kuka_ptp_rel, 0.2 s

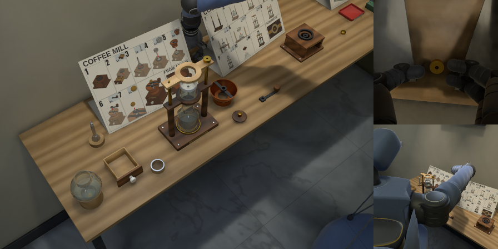R joints 88 28 -123 45 -62 18 61, 994 -467 792, 2 -5 -100, 60 80 -3, 36, tips 0 -30 158, 15 29 160, -15 28 160. Torso joints 755. Base. Camera 707 772 2059, 14 -58 -81, -97 -24 0

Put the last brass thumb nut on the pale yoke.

PTP_REL {A1 -0.24, A2 0.49, A3 0.44, A4 1.10, A5 0.60, A6 -0.96, A7 0.58}
GRIP(36.4)
